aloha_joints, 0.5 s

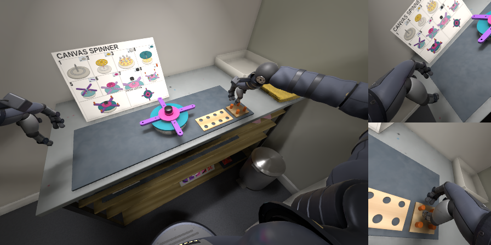R joints 94 76 -100 99 69 -53 36, 566 -437 922, 0 0 -100, 99 -10 0, 23, tips 15 28 124, 24 66 125, 6 66 125, -10 40 66, -22 39 59. L joints 105 70 -90 124 74 -74 50, 489 261 1035, 0 0 -100, -99 12 0, 49, tips 15 -15 125, 24 -79 125, 7 -79 126, -10 -41 66, -21 -39 59. Torso joints 645. Base. Camera 125 -25 1356, 64 -22 -74, -32 -95 0
[1.829, 1.226, -1.569, 2.172, 1.300, -1.287, 0.873, 0.51, 0.015, -0.015, 0.125, 0.024, -0.079, 0.125, 0.007, -0.079, 0.126, -0.010, -0.041, 0.066, -0.021, -0.039, 0.059, 1.649, 1.328, -1.747, 1.722, 1.206, -0.920, 0.635, 0.24, 0.015, 0.028, 0.124, 0.024, 0.066, 0.125, 0.006, 0.066, 0.125, -0.010, 0.040, 0.066, -0.022, 0.039, 0.059, 0.645, 0.000, 0.000, 0.000]

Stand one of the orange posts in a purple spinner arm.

[1.829, 1.227, -1.568, 2.173, 1.300, -1.287, 0.873, 0.51, 0.015, -0.015, 0.125, 0.024, -0.078, 0.125, 0.006, -0.079, 0.126, -0.010, -0.041, 0.066, -0.021, -0.040, 0.059, 1.584, 1.314, -1.764, 1.705, 1.156, -0.842, 0.666, 0.24, 0.015, 0.027, 0.125, 0.024, 0.066, 0.125, 0.006, 0.066, 0.126, -0.010, 0.040, 0.067, -0.022, 0.039, 0.059, 0.645, 0.000, 0.000, 0.000]
